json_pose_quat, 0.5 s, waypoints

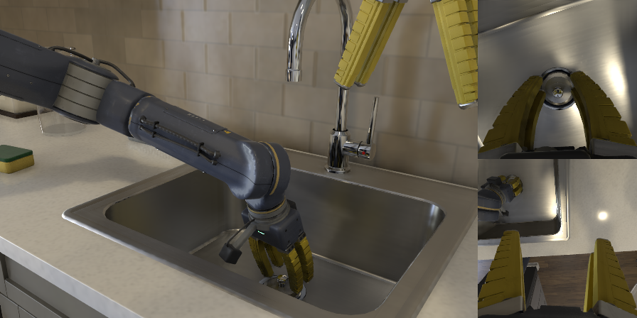R 654 -188 400, 0 0 -100, 20 -98 0, 110. L 696 60 24, 33 7 -94, 22 -98 0, 45. Camera 249 -516 497, 49 81 -33, 86 -51 0
{"right": {"position": [0.654, -0.188, 0.400], "rotation": [0.000, -0.995, -0.102, 0.000], "gripper": 0.110}, "left": {"position": [0.696, 0.060, 0.024], "rotation": [0.017, -0.979, -0.110, -0.171], "gripper": 0.045}}

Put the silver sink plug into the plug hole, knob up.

{"left": {"position": [0.679, 0.071, 0.084], "rotation": [0.017, -0.979, -0.110, -0.172], "gripper": 0.110}}
